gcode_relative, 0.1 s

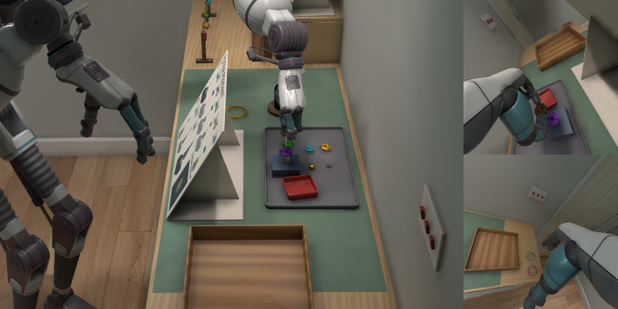R 729 -329 420, 0 0 -100, 100 0 0, 119, tips 21 -14 152, 30 130 154, 6 130 155. L 790 262 124, 0 0 -100, -66 75 0, 14, tips 24 -33 134, 26 -80 136, 9 -55 80. Base. Camera 1518 -1173 1150, -44 70 -56, 85 52 -2

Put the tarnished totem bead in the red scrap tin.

T2 G91 G1 X11.1 Y-9.3 Z-1.1 A0.0 B-0.1 C-3.8 S0.0
